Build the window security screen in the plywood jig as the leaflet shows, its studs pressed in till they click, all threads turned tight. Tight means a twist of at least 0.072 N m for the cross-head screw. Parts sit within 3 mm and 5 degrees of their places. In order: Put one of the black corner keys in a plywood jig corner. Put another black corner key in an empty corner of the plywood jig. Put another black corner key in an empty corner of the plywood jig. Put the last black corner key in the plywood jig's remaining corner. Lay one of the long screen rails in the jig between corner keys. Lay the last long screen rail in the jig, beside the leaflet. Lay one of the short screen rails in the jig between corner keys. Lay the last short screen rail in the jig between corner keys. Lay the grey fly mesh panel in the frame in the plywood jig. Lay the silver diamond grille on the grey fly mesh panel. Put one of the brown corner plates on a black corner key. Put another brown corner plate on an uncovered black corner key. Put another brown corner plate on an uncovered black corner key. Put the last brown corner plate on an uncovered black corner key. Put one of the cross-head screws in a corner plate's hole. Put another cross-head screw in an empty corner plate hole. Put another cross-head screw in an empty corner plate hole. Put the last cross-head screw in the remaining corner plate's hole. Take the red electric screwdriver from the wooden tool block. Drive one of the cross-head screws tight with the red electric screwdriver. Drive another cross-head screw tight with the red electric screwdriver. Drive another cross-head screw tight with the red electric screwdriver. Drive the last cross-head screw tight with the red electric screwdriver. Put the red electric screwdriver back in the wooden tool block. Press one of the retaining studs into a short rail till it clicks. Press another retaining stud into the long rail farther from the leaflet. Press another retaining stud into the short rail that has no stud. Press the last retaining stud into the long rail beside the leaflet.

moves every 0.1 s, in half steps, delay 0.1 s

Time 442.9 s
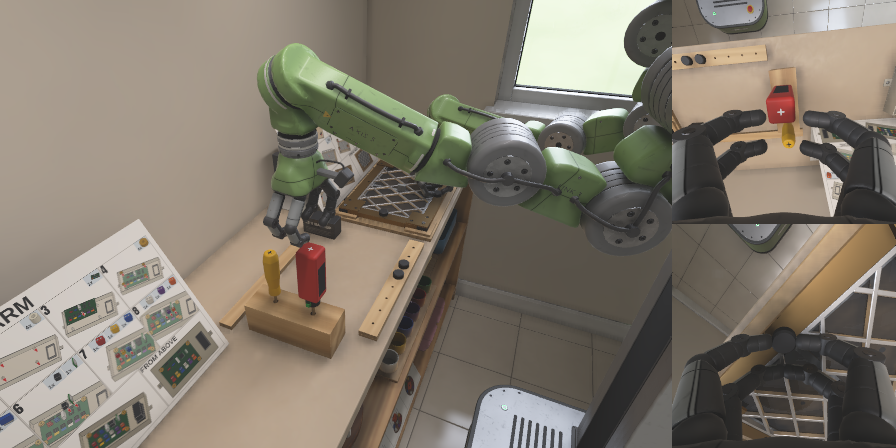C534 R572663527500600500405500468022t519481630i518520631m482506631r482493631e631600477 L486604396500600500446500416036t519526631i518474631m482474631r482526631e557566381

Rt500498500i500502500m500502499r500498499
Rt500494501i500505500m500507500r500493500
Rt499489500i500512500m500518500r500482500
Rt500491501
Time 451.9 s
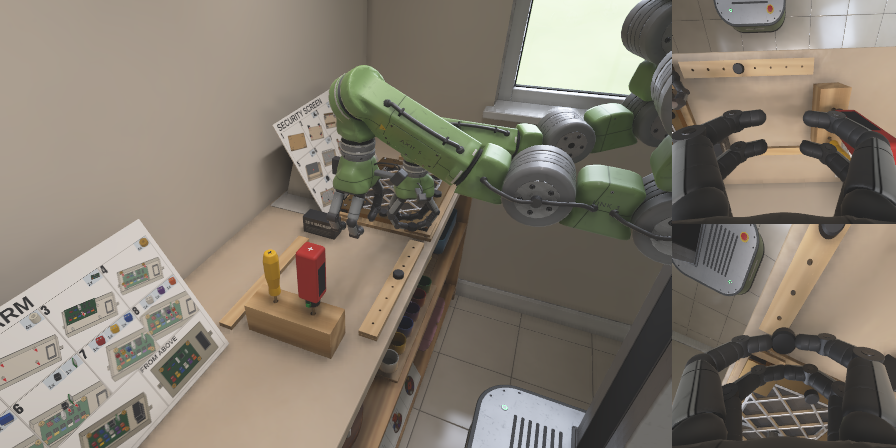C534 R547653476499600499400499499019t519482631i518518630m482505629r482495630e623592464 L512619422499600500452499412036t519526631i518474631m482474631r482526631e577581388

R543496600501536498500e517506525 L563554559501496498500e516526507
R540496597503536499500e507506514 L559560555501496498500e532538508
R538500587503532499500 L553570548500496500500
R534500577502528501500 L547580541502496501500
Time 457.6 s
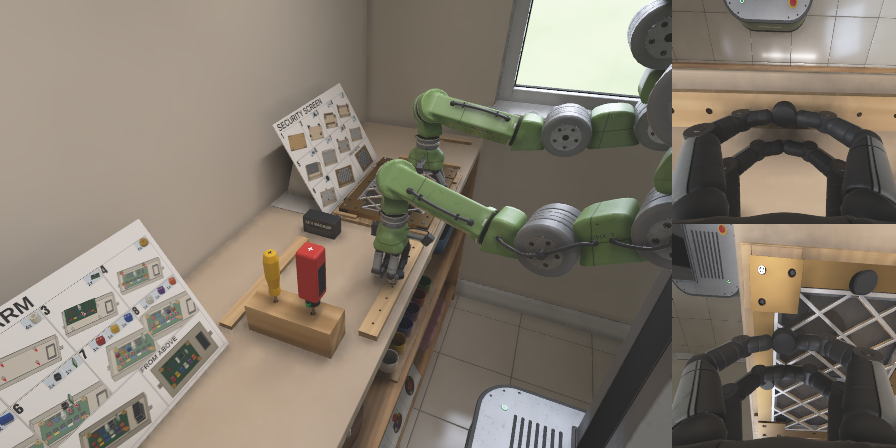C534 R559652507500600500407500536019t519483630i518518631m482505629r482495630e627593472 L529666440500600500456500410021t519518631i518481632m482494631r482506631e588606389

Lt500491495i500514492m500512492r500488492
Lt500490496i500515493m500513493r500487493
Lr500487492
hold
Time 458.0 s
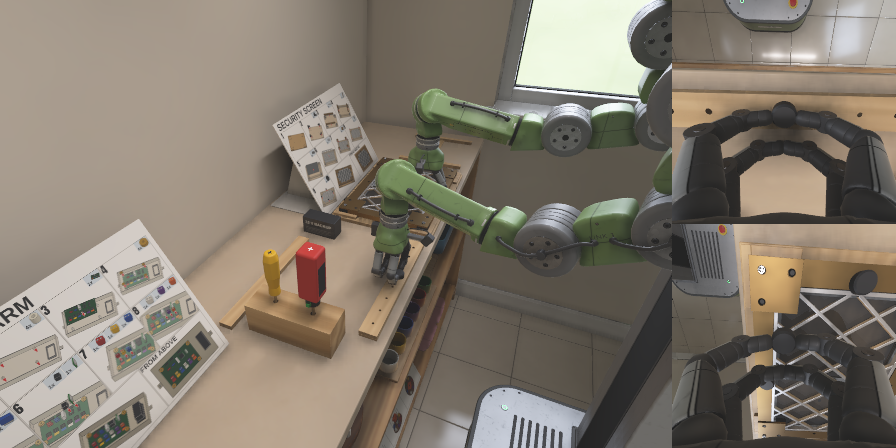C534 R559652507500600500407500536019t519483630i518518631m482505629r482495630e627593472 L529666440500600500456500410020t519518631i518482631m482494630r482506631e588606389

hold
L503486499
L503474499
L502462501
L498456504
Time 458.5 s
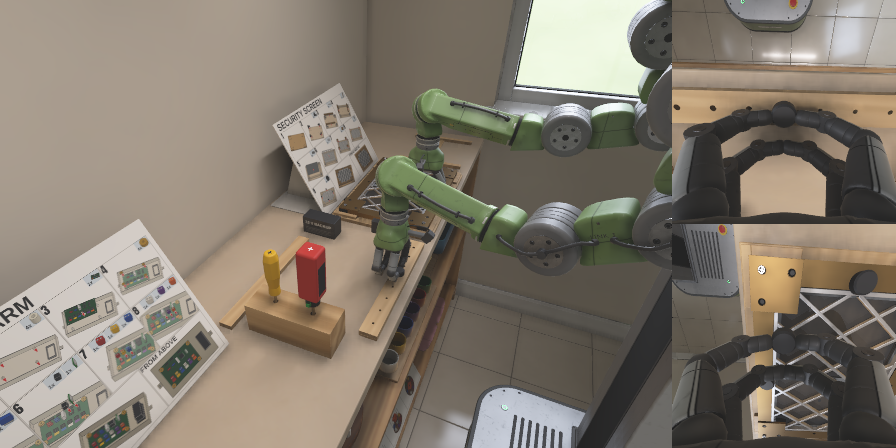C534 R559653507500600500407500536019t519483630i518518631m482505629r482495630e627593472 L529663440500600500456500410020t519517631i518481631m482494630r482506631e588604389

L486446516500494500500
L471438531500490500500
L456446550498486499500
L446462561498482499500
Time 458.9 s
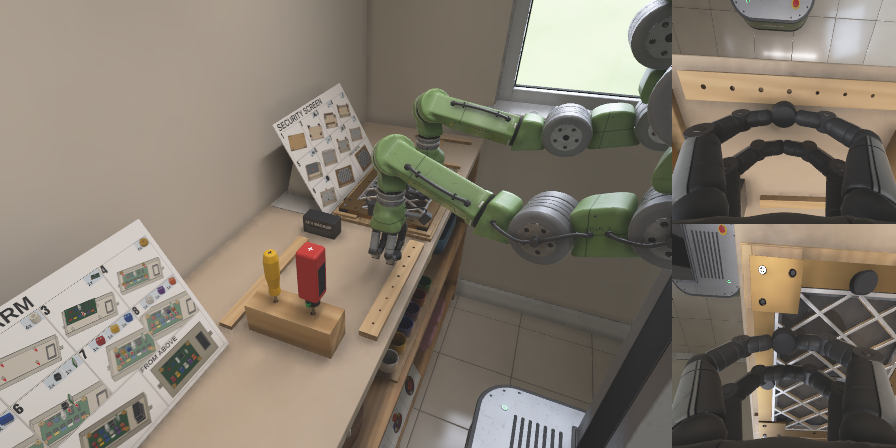C534 R559652507500600500407500536019t519483630i518518631m482505629r482495630e627593472 L525651445500600500461500408020t519517631i518481631m482494630r482506631e580598396

L447476559500482500500
L455484552502484501500
L468490538502488501500
L480492526502492501500
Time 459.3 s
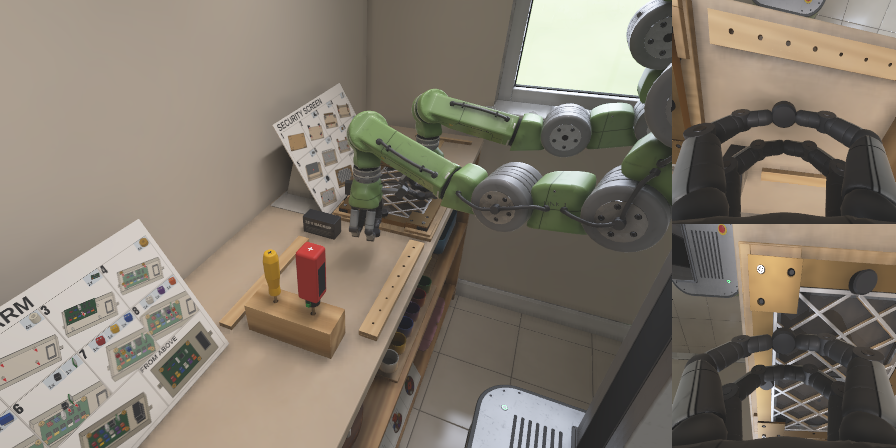C534 R558653507500600500407500536019t519483630i518518631m482505629r482495630e628593472 L514646457501600499473499404020t519517631i518481631m482494630r482506631e570592407

L491496511501496503500
hold
hold
L501498498502500501500 B501499500
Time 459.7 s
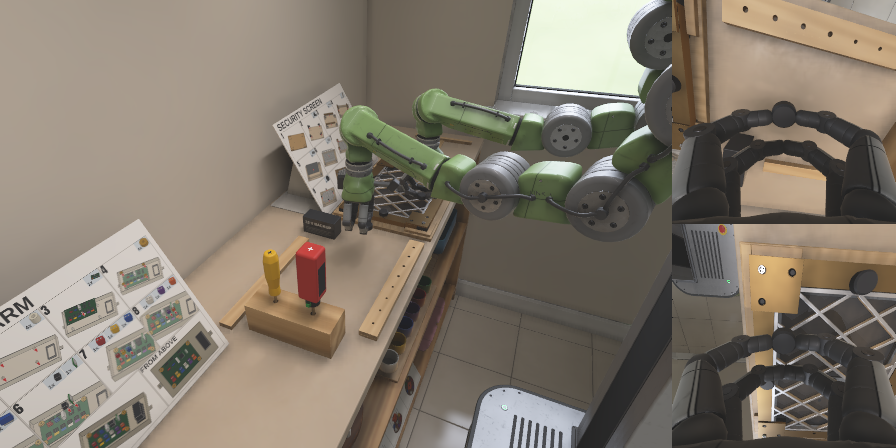C534 R559652507500600500407500536019t519483630i518518631m482505629r482495630e628593472 L512646460500600499475499403020t519517631i518481631m482494630r482506631e568591408

B505492496
B513480489
B521468481
B527459477
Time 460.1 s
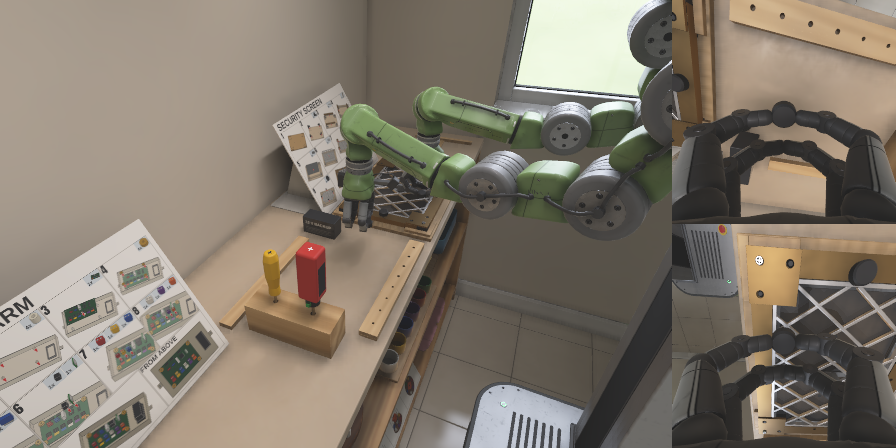C534 R560652513500600501408500538019t519483630i518518631m482505629r482495630e628593482 L512645467500600501473501404020t519517631i518481631m482494630r482506631e567591420

B528456476
B526458477
B520468482
B512482489
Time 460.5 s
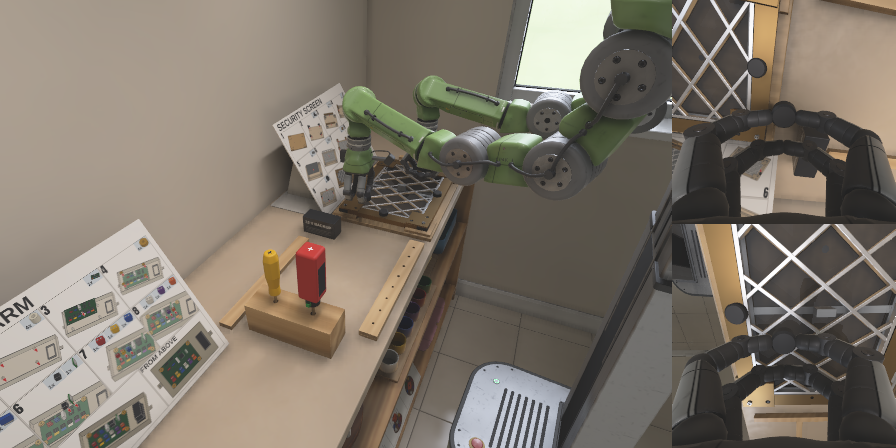C534 R565654545501600499410501545019t519483630i518518631m482505629r482495630e632593503 L514647502500600499466499406020t519517631i518481631m482494630r482506631e567591445

B506492495
B509489493
B518478487
B527467480
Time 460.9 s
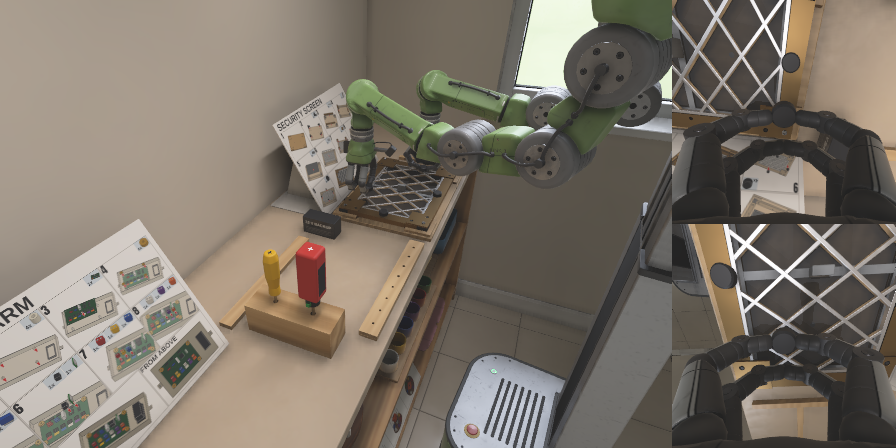C534 R568651549500600501412500547019t519483630i518518631m482505629r482495630e633593511 L516645508500600501464501407020t519517631i518481631m482494630r482506631e566591455

B532460476
B533458475
Lt500491495i500514494m500513492 B529463479
B521474485
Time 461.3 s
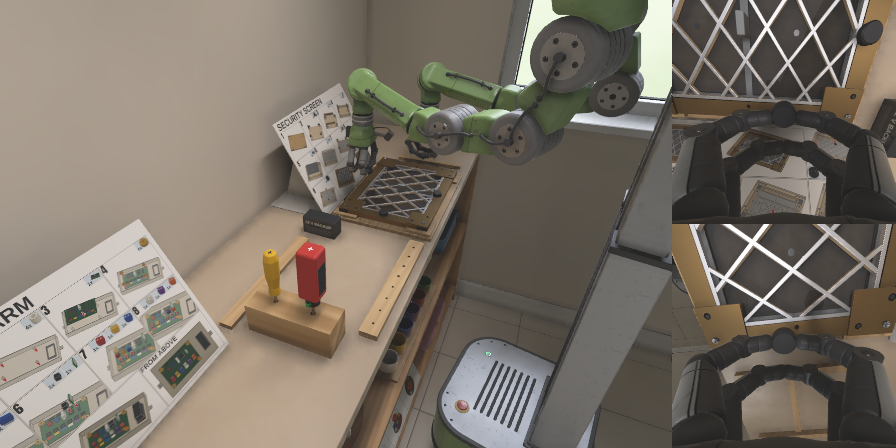C534 R574654581501600499415501553019t519483630i518518631m482505629r482495630e635593534 L519647543500600499457499409020t519517631i518481631m482494630r482506631e565591482

B509489493
Li500515493
hold
hold
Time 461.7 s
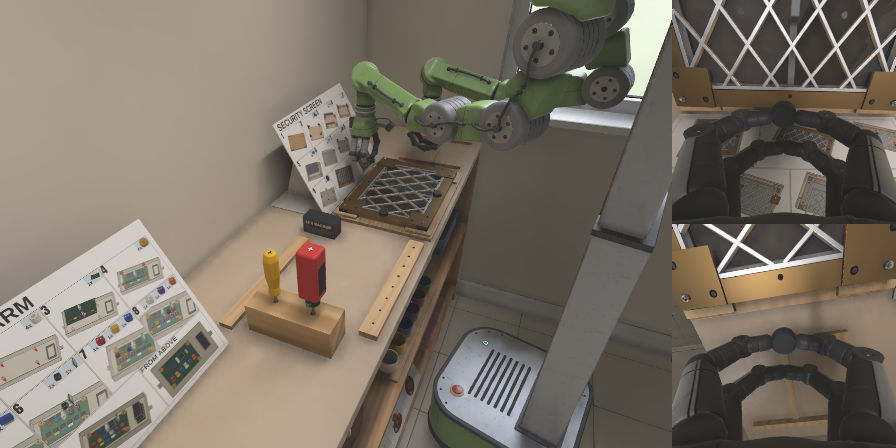C534 R576652585500600500416500554019t519483630i518518631m482505629r482495630e637593537 L520646549500600500456500410020t519517631i518481631m482494630r482506631e566591486

hold
hold
hold
hold
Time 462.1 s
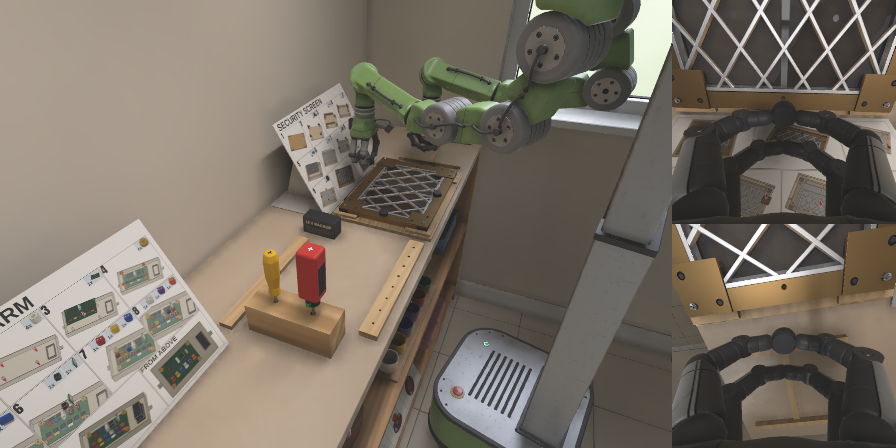C534 R576653586501600500416501554019t519483630i518518631m482505629r482495630e636593537 L520646550500600500456500410020t519517631i518481631m482494630r482506631e565591487

hold
hold
L498512490
L497528492
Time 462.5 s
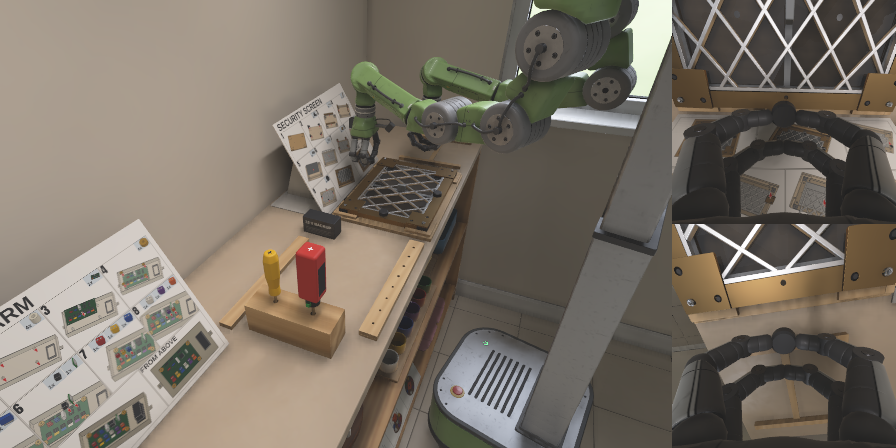C534 R576652585500600500416500554019t519483630i518518631m482505629r482495630e636593537 L520646549500600500456500410020t519517631i518481631m482494630r482506631e565591486

L498530495
L501522498
L503510497
L503502497502500501500
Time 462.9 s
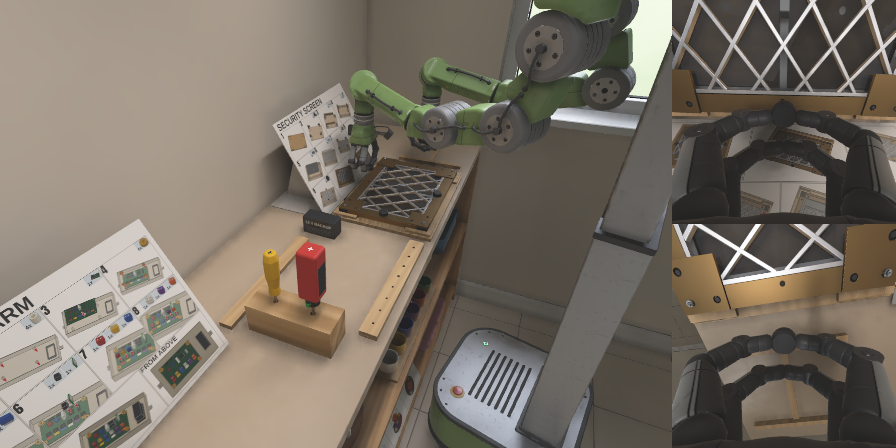C534 R576653586500600500416501554019t519483630i518518631m482505629r482495630e636593537 L520652548500600500456500410020t519517631i518481631m482494630r482506631e566594486

L502498496
hold
hold
hold
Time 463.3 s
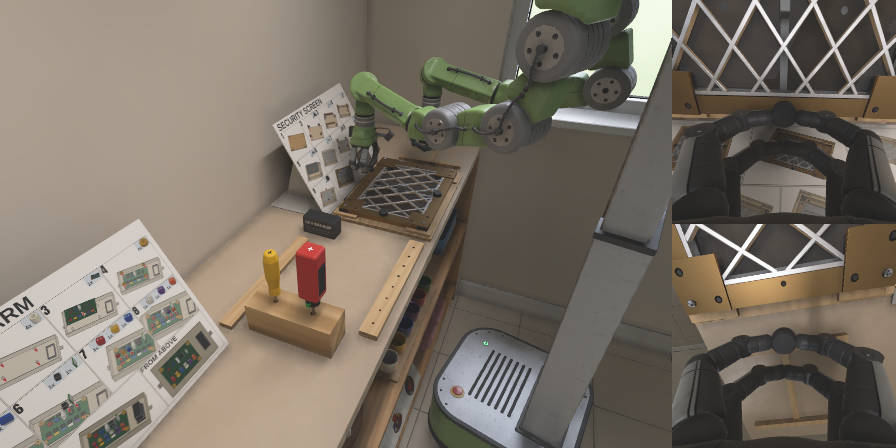C534 R576652585500600500416500554019t519483630i518518631m482505629r482495630e636593537 L520652548500600500456500410020t519517631i518481631m482494630r482506631e566594485

hold
hold
hold
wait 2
L500516500
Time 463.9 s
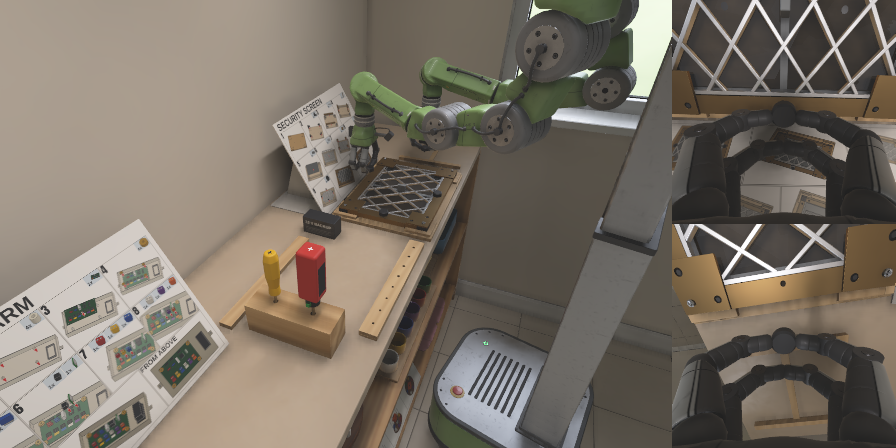C534 R576652585500600500416500554019t519483630i518518631m482505629r482495630e636593537 L520652548500600500456500410020t519517631i518481631m482494630r482506631e566594485

L499532502
L499536502
L497528501
L501520498
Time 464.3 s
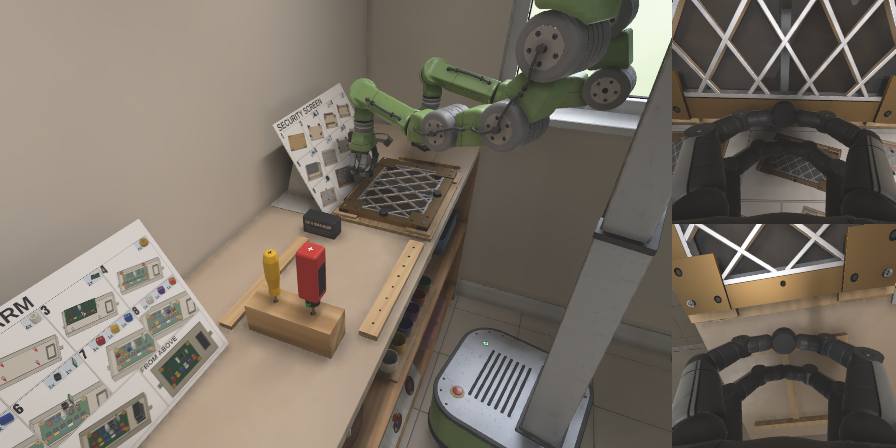C534 R576653586500600500416500554019t519483630i518518631m482505629r482495630e636593537 L519658549500600500456500410020t519517631i518481631m482494630r482506631e565596486

L501512498
L502510496
L501508498
L501504498
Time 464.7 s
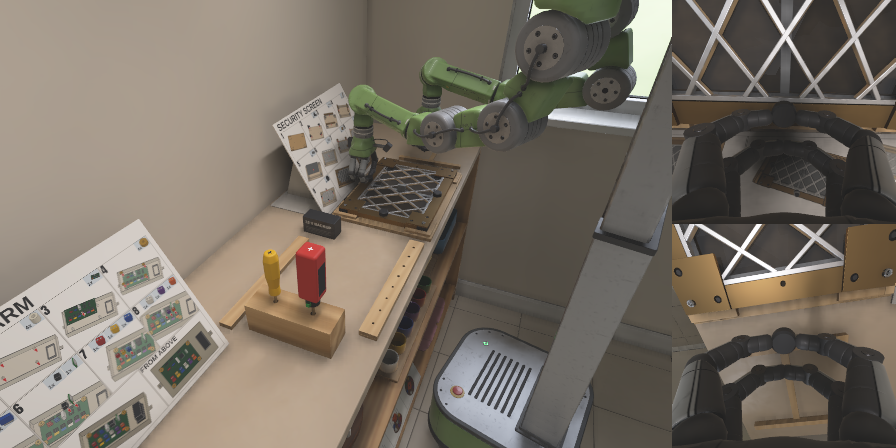C534 R576652585500600500416500554019t519483630i518518631m482505629r482495630e636593537 L519662549500600500456500410020t519517631i518481631m482494630r482506631e565596486

hold
hold
hold
L503500499t499487492i501521488m500519487r500481487
Lt499483489i501525484m500523482r500477482
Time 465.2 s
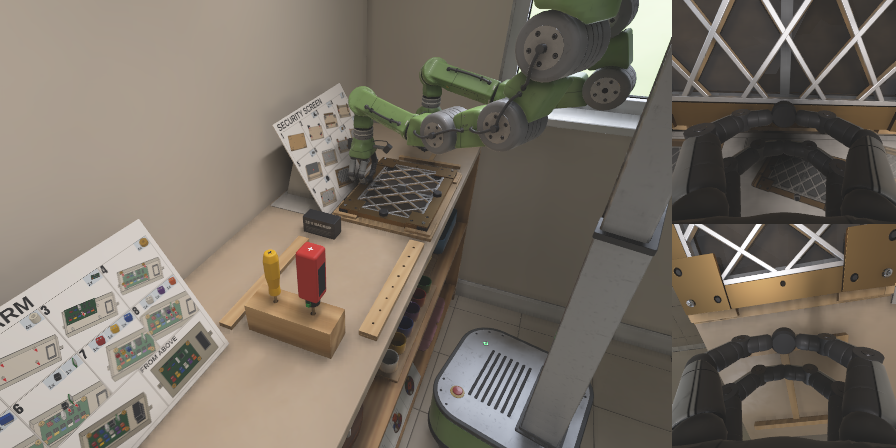C534 R576652585500600500416500554019t519483630i518518631m482505629r482495630e636593537 L519662549500600500456500410020t519517631i518481631m482494630r482506631e565597486

L501502498t500483489i501526484
L502506496i501527483m500523482r500477482
L502508496i501527484
L502512496
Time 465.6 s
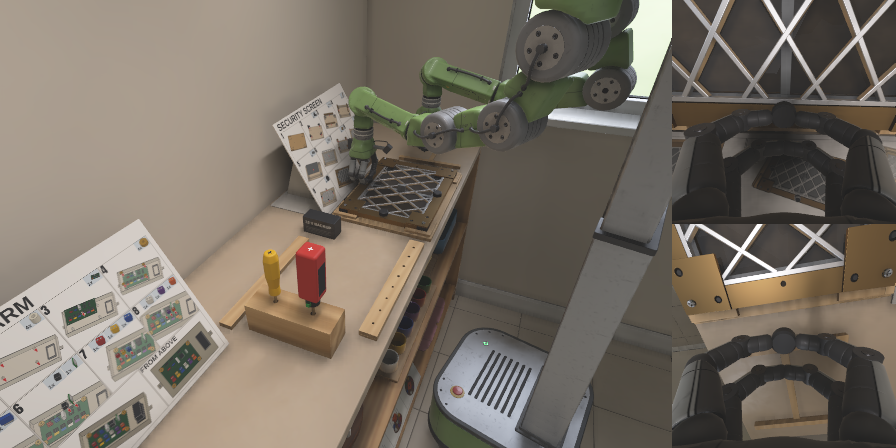C534 R576652585500600500416500554019t519483630i518518631m482505629r482495630e636593537 L519662549500600501456500410020t519517630i518481631m482495630r482505630e565597486

L502516496i501526484
L502518496
L502520496498500499500
L502520496i501526485
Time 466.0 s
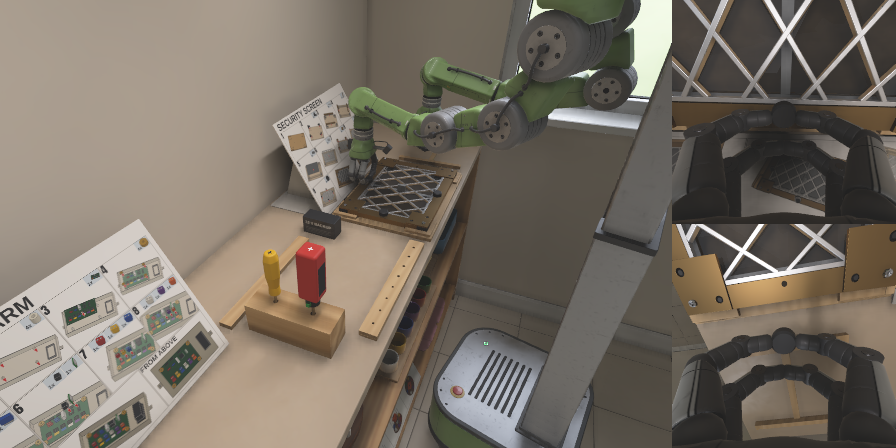C534 R576652585500600500416500554019t519483630i518518631m482505629r482495630e636593537 L519663549500600501456500410020t519517630i518481630m482495630r482505630e564596487

hold
L502518496
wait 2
L502508496
L502500496t500486493i500520489m500518487r500481487
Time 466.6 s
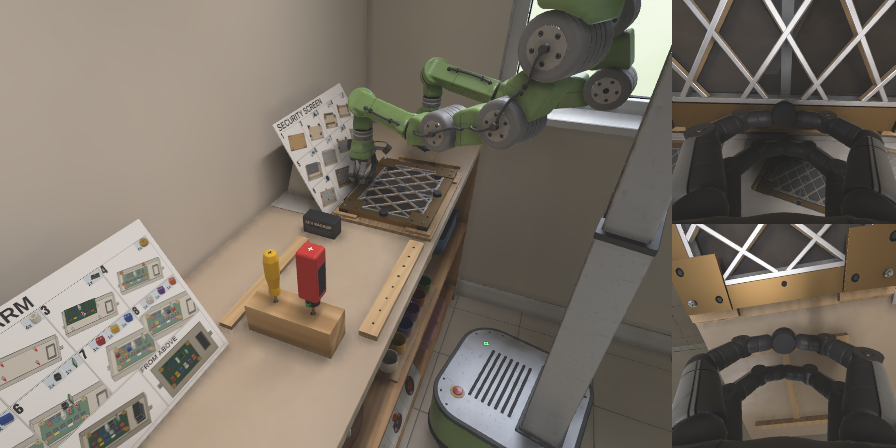C534 R576652585500600500416500554019t519483630i518518631m482505629r482495630e636593537 L519663549501600500456500410020t519518630i518482630m482495630r482505630e564596487

L502498496t500495498i500508497m500507496r500493496
Lt500501500i500501500m500500501r500500501
Ri501486493 Lt500502499i500499500m500499500r500501500
Lt500502499i500498499m500499499r500501499
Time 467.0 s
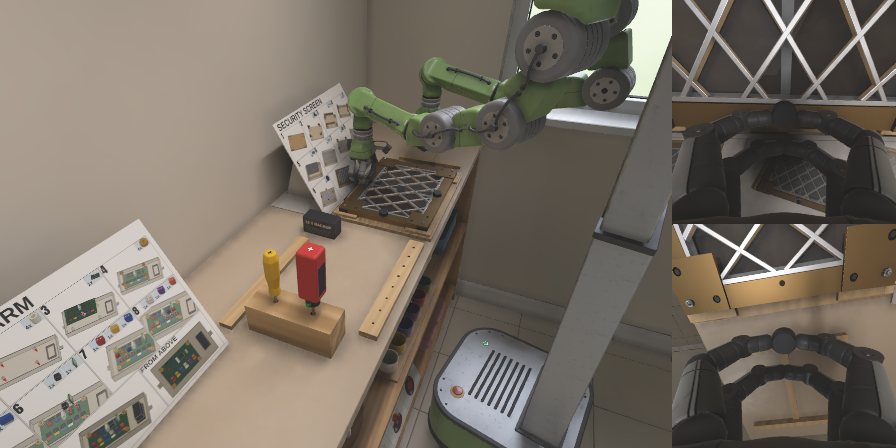C534 R576652586500600500416500554019t519483630i518518631m482505629r482495630e636593537 L519663549500600500456500410023t519519630i518481631m482494631r482507632e565596486

Lt500502500i500498500m500498499r500502499
L502500496t500505500i500495500m500494499r500506499
Lt500509502i500488500m500483500r500517500
Lt499507501i500490500m500483500r500517500
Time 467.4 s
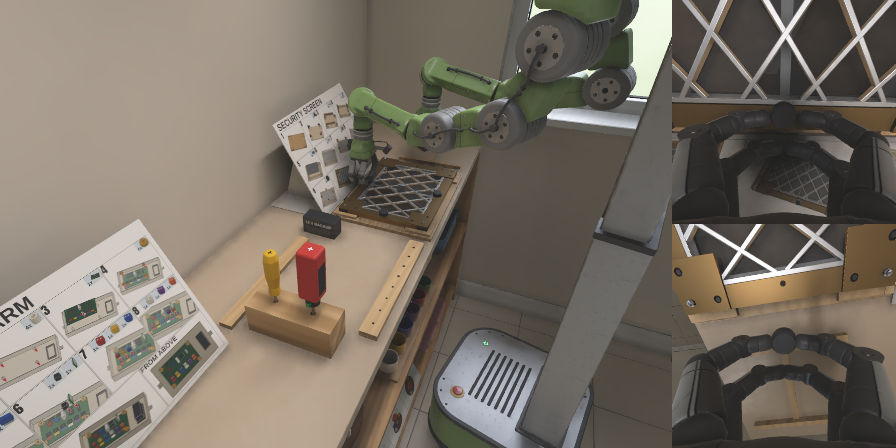C534 R576652586500600500416500554019t519483630i518518631m482505629r482495630e636593537 L519663549500600500456500410034t519525630i518475631m482487630r482513630e565597486

Lt499502501i500495500
Lt500500501i500501500m500494500
Lt500499500i500504500
Li500504500
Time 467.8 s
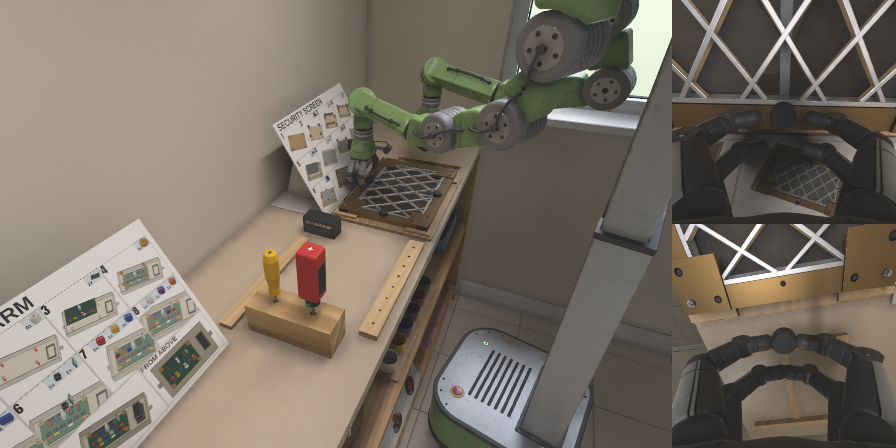C534 R576652585500600500416500554019t519483630i518518631m482505629r482495630e636593537 L519663549500600500456500410040t519527631i518471631m482475630r482526631e565597486

Lt500499499
hold
R500496496 L501496498
R491484485500496500500 L501486498
R483474470500492500500 L501476498
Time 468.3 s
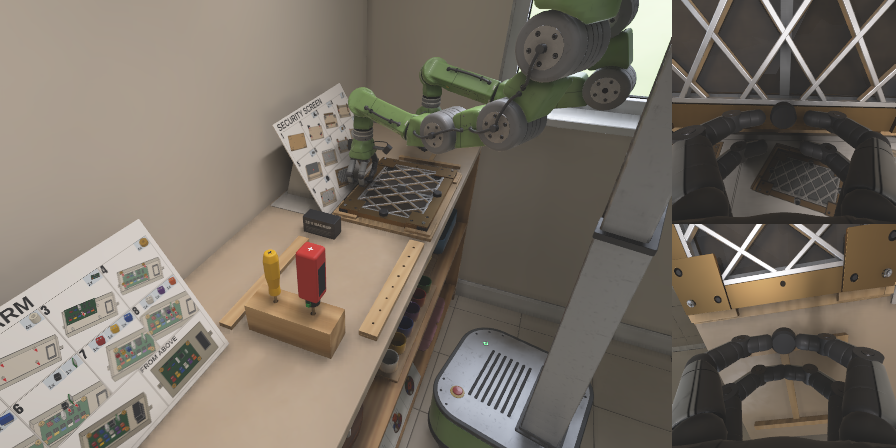C534 R575651584500600500415500553019t519483630i518518631m482505629r482495630e636592537 L519662549500600500456500410037t519527631i518474631m482475630r482526631e565596486

R471478452502486501500 L503468497
R465492442502484501500 L501460498
R473510457500488500500 L501450498
R486520478 L501444498
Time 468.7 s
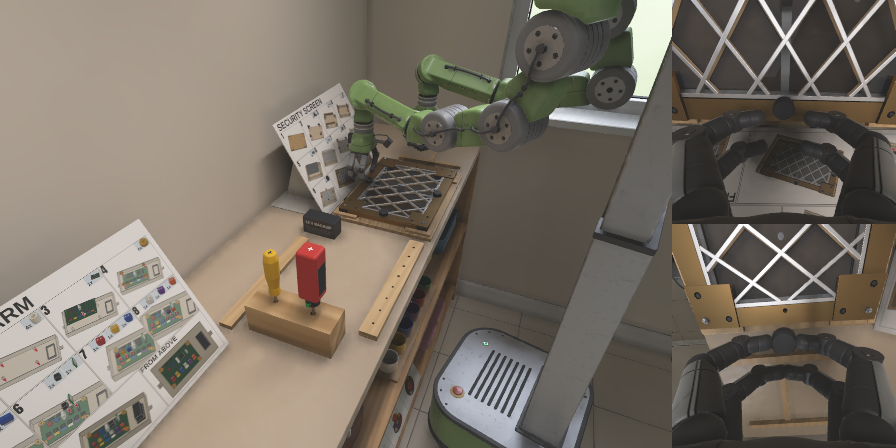C534 R569649575500600501411500546019t519483630i518518631m482505629r482495630e635591534 L519655549500600500456500410037t519527631i518474631m482474630r482526631e565594486

R495514491499498502500 L503454499
R501504498499498502500 L503468499
L503482499
hold
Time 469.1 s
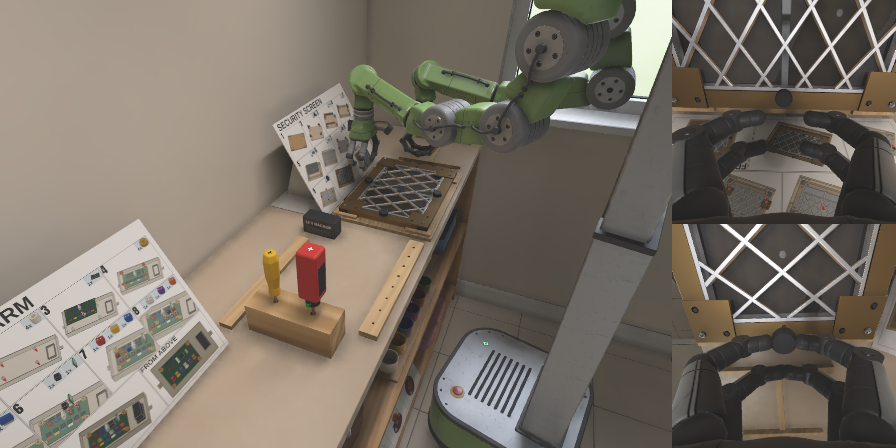C534 R568652574500600500410500544019t519483630i518518631m482505629r482495630e635592534 L519646549500600500456500410037t519527631i518474631m482474630r482526631e565592486

hold
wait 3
L501498498
hold
hold
